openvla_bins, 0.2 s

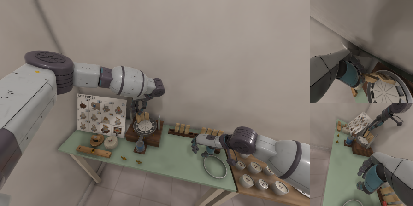R 258 280 634, 0 78 62, -71 -44 55, 20, tips 21 38 153, 34 78 155, 9 78 155. L -117 66 785, -18 90 39, 86 34 -39, 2, tips 21 -48 153, 33 -70 155, 9 -71 154. Base. Head 6 38. Camera 745, 0 -79 -62

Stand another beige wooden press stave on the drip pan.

128 128 128 128 128 128 42 128 128 128 128 128 128 128 128 128 128 130 129 128 127 128 0 128 128 128 128 128 128 128 128 128 128 128 128 128 128
